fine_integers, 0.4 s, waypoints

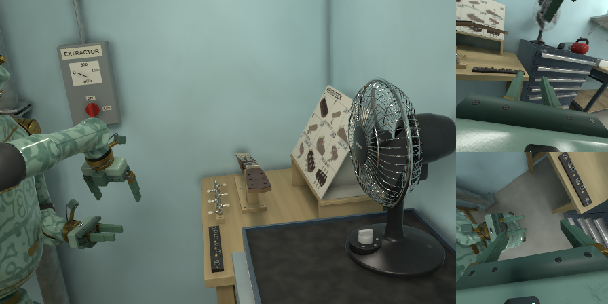R 438 -23 250, 8 33 -94, 97 -24 0, 110. L 401 2 121, 97 -25 3, -25 -97 -1, 36. Base. Camera 798 -1106 735, -4 94 -33, 100 1 -9
43811,-2331,25030,-22842,-17950,-3950,11000,40067,169,12075,20529,-2699,21203,3571,0,0,0

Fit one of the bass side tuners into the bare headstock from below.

43890,-2220,24995,-22845,-17954,-3927,11000,40144,261,12039,20532,-2688,21191,3571,3409,1253,404
